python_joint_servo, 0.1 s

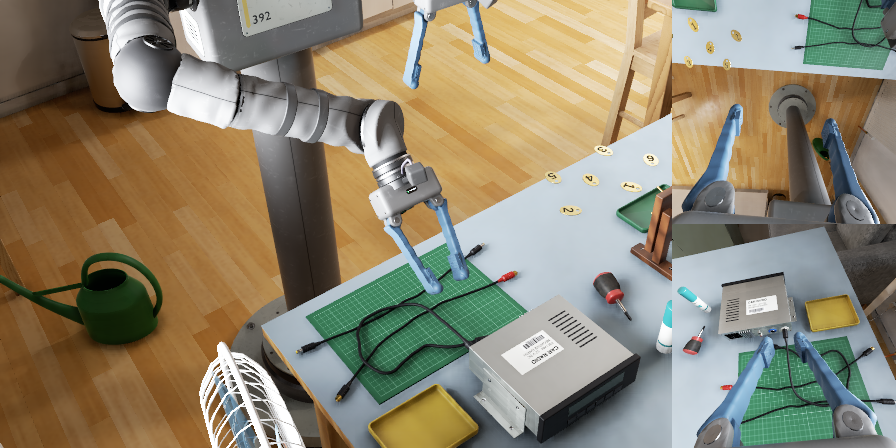R joints 97 16 -119 98 61 -72 -59, 658 -15 919, 71 6 -70, 9 -100 0, 32. L joints 100 46 -80 127 -117 123 -140, 382 164 1083, 0 0 -100, 0 -100 0, 124. Camera 1376 -470 1775, -70 28 -65, 45 89 -9
right.servo_j([1.692, 0.278, -2.069, 1.716, 1.072, -1.256, -1.038])
right.gripper.move(0.032)
left.servo_j([1.746, 0.806, -1.395, 2.214, -2.036, 2.153, -2.446])
left.gripper.move(0.124)

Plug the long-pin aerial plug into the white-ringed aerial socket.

right.servo_j([1.697, 0.278, -2.068, 1.722, 1.084, -1.263, -1.036])
